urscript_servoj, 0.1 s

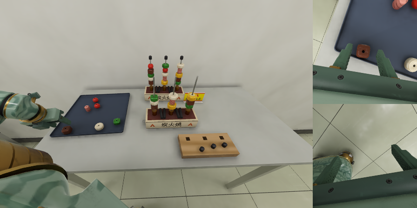R joints 19 64 -42 94 77 -72 44, 368 -434 598, 0 0 -100, 0 -100 0, 110. L joints 114 140 -103 130 -139 86 12, 224 592 871, 28 27 -92, 69 -72 0, 53. Torso joints 235. Base. Head 30 42. Camera 183 42 1276, 65 37 -67, 50 -87 0
servoj([0.3273, 1.1095, -0.7380, 1.6414, 1.3378, -1.2511, 0.7726]) # right
rq_move(0) # right
servoj([1.9926, 2.4355, -1.8051, 2.2725, -2.4312, 1.5096, 0.2070]) # left
rq_move(133) # left
set_torso([0.235])
set_base([0.000, 0.000, 0.0000])
set_head([0.5210, 0.7321])

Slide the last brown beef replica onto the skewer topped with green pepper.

servoj([0.3268, 1.1075, -0.7385, 1.6382, 1.3367, -1.2499, 0.7710]) # right
servoj([1.9577, 2.4166, -1.9022, 2.2536, -2.4787, 1.3896, 0.3625]) # left
set_torso([0.236])
set_base([0.000, 0.000, -0.0003])
